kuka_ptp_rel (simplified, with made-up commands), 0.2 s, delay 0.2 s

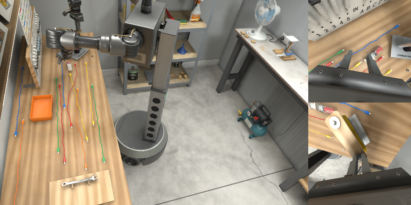R joints 104 17 -117 75 -72 19 87, 616 -199 1062, 0 0 -100, 87 -49 0, 12. L joints 94 19 -117 100 -51 -26 -28, 600 118 973, 45 -12 -88, -26 -97 0, 43. Torso joints 839. Base. Camera -222 1304 2050, 7 -68 -73, -97 -22 12

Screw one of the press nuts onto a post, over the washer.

R: PTP_REL {A1 -0.68, A2 0.20, A3 1.48, A4 -0.52, A5 -1.33, A6 -0.77, A7 16.38}
R: GRIP(7.0)
